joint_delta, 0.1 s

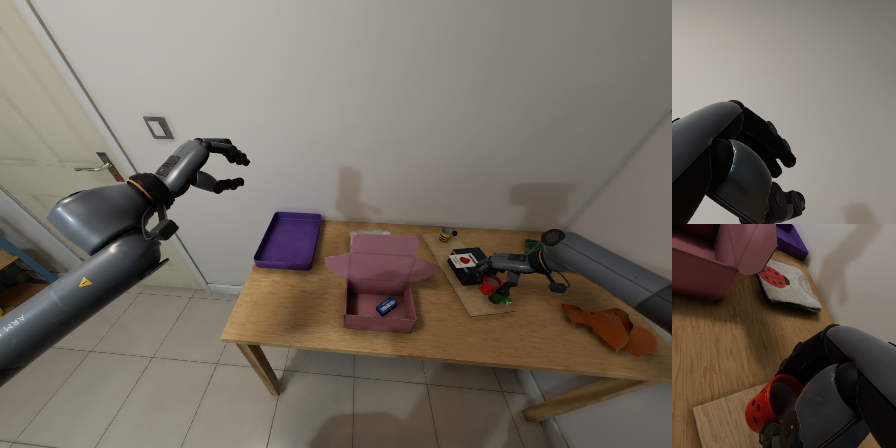R joints 19 78 -32 76 115 -52 -60, 534 -507 887, 0 0 -100, 73 68 0, 38, tips 17 18 123, 26 73 125, 6 73 124, -13 40 59. L joints 3 69 -2 135 27 -18 55, 558 179 1272, 66 -52 -55, -53 19 -82, 24, tips 16 -26 124, 25 -67 125, 6 -67 124, -14 -68 121. Torso joints 721. Base. Camera 135 -3 1485, 76 -3 -65, -4 -100 0

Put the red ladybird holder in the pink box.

R457542498604483574562485t501511499i500495499m500493498r500500499 L496501504501501502500501t500500500i500500500m500500500r500500500 B500500500
